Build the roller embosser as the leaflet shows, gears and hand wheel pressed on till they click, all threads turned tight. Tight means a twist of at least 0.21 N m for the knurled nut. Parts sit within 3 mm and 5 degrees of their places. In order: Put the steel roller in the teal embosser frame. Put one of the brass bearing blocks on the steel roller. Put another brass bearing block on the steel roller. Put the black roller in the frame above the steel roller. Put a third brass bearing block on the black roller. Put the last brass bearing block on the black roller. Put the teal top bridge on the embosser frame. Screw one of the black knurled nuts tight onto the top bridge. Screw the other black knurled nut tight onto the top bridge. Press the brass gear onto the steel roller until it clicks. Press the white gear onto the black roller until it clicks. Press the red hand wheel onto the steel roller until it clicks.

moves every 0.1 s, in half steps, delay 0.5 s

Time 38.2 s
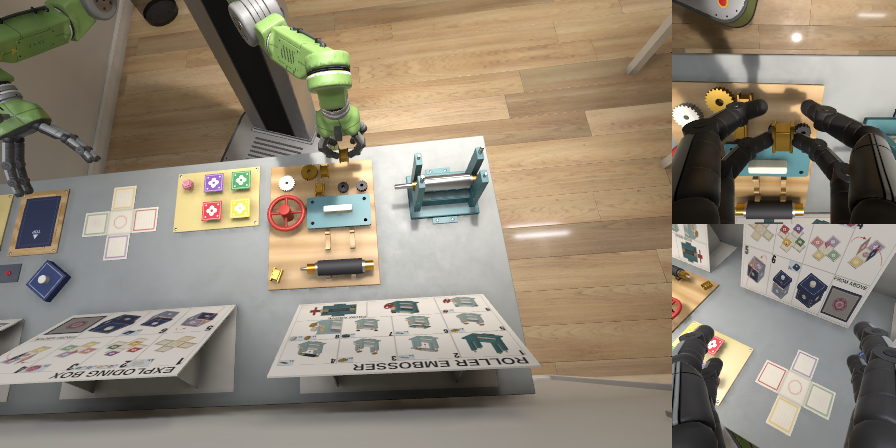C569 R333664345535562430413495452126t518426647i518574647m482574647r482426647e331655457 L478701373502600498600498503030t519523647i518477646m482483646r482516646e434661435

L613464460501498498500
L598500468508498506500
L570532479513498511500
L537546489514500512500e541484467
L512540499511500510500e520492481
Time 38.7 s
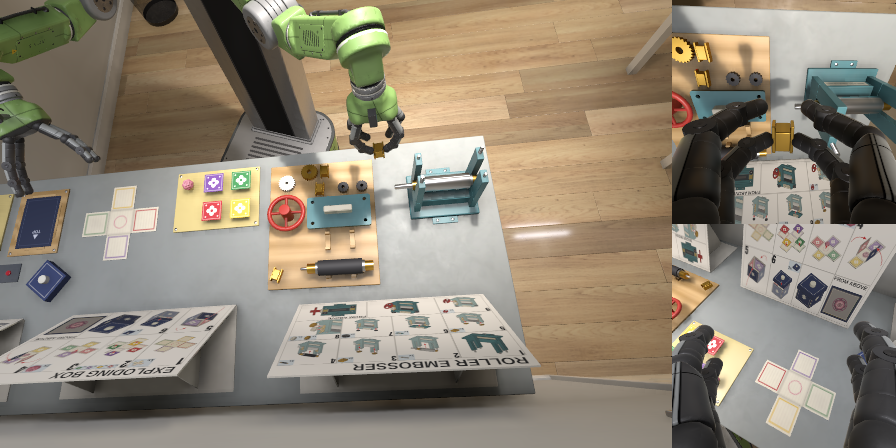C569 R333664345535562430413495452126t518426647i518574647m482574647r482426647e331655457 L501678360509599488600491504030t519523647i518477646m482483646r482516645e447650421

L498522504505500504500e505500494
Le500504500
hold
hold
L499500502
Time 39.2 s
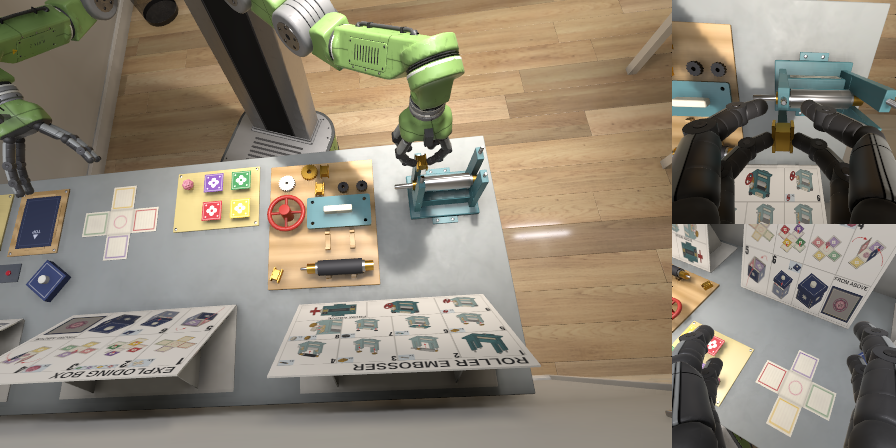C569 R333663345535562430413495452126t518426647i518574647m482574647r482426647e331654458 L520682353501600499600499504030t519523647i518477646m482483646r482516646e465641407

hold
hold
hold
hold
hold
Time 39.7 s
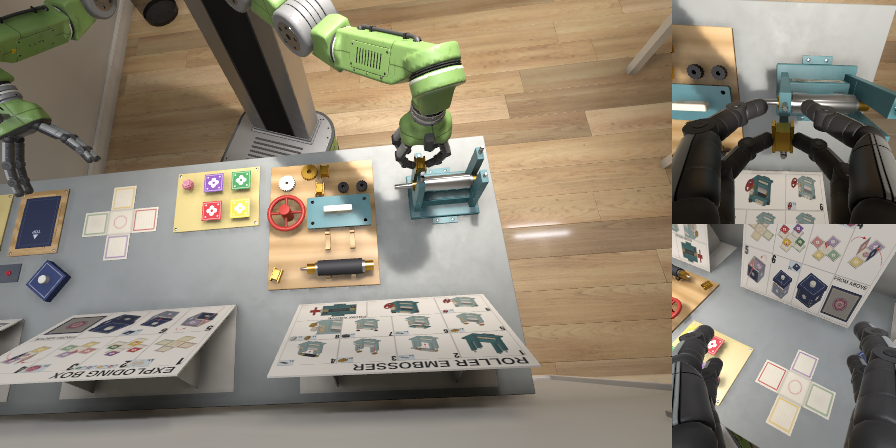C569 R333664345535562430413495452126t518426647i518574647m482574647r482426647e331654458 L519684354500600500600500505030t519523647i518477646m482483646r482516646e466641406

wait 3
L499500502509500500500
L499504502515500501500
L500506500517502502500
L500506500515502501500
L499506502
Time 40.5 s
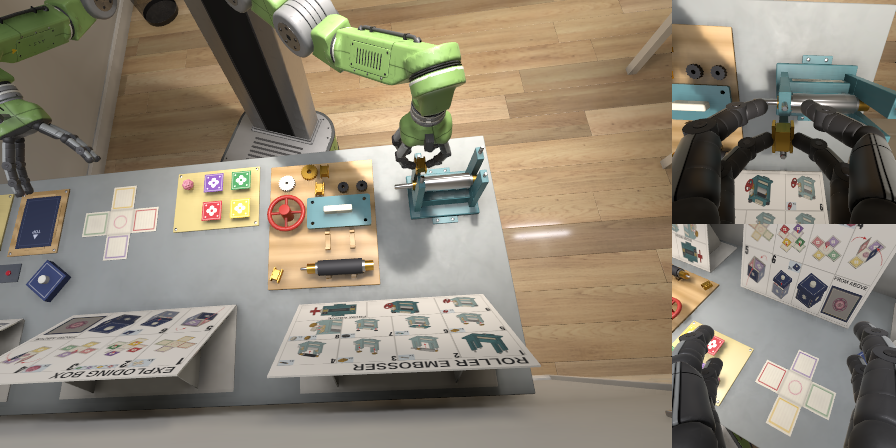C569 R333664345535562430413495452126t518426647i518574647m482574647r482426647e331654458 L519685354500600500600500505030t519523647i518477646m482483646r482516646e466641406

L498506504
L498504504489500499500
L498504504479500498500
L497506505479500498500
L498506504485500499500
